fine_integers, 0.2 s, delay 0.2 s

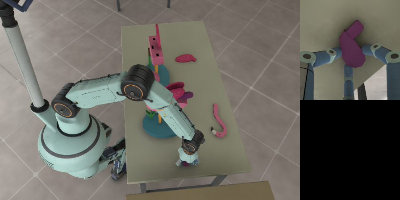R 169 -514 16, 0 1 -100, -67 -74 0, 38, tips 0 -24 145, 28 16 146, -22 9 145. Base. Camera -250 -648 1201, 41 36 -84, 64 -77 -1
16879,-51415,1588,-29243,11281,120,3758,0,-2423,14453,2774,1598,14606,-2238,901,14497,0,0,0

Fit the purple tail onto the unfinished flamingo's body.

16920,-51449,3801,-29241,11281,122,2291,0,-1876,14223,1383,760,14117,-1022,967,14097,11,3,0
